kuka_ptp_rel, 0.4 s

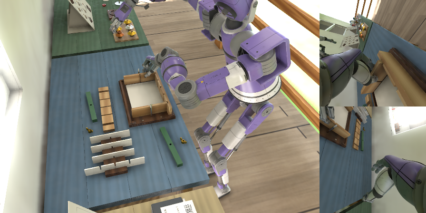R joints 101 100 -73 99 102 -48 -62, 458 -532 223, 39 -40 -83, 70 71 -1, 78, tips 15 0 124, 24 93 125, 6 93 126, -10 40 66. L joints 88 -5 -92 98 28 -58 4, 385 -269 57, 57 -9 -82, 13 99 -2, 7, tips 15 -34 124, 23 -56 125, 7 -56 125, -10 -40 60. Torso joints 454. Base. Camera 749 875 946, -26 -68 -69, -93 37 0

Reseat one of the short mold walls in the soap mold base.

R: GRIP(78.0)
L: PTP_REL {A1 -0.87, A2 -0.14, A3 -0.57, A4 -0.91, A5 -0.92, A6 0.82, A7 0.02}
L: GRIP(0.0)
